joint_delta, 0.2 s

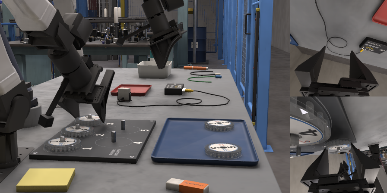R joints 66 -20 153 2 89 -2, 176 -34 26, 27 65 -71, -93 38 -1, 69. L joints -7 -9 115 52 80 -9, 341 311 114, 38 -13 -92, 8 99 -10, 75. Camera 352 -1033 253, -4 98 -17, 100 4 -1

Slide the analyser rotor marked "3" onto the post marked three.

R500500500500500500506
